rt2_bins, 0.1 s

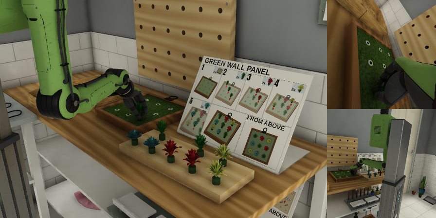R 466 -173 53, 20 -31 -93, 91 41 6, 13, tips 15 31 124, 21 62 126, 3 56 124, -12 53 120. Base. Camera -597 -780 549, 84 40 -36, 41 -91 -4

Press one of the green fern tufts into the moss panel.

0 128 128 128 128 128 128 210 128 126 128 127 129 128 128 130 128 128 128 128 128 128 128
